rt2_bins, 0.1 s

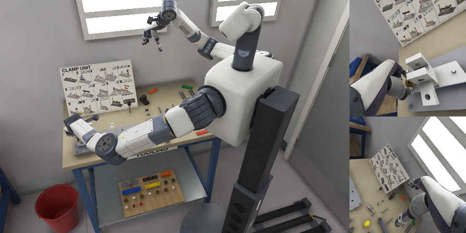R 592 -73 462, 0 0 -100, 100 0 0, 96, tips 15 -12 123, 21 106 124, 4 106 125, -13 107 122, -28 104 102. L 692 378 60, 1 0 -100, -97 26 -1, 13, tips 16 -27 124, 15 -66 125, 7 -44 70, -10 -41 62, -22 -41 56. Base. Camera -319 777 1015, 51 -58 -63, -74 -67 2

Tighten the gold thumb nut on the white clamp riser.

0 128 128 128 128 128 128 0 128 128 128 128 128 128 128 128 128 128 128 128 128 128 128 128 128 128 128 128 128 255 126 127 128 128 128 128 128 128 128 128 128 128 128 128 128 128 128 128
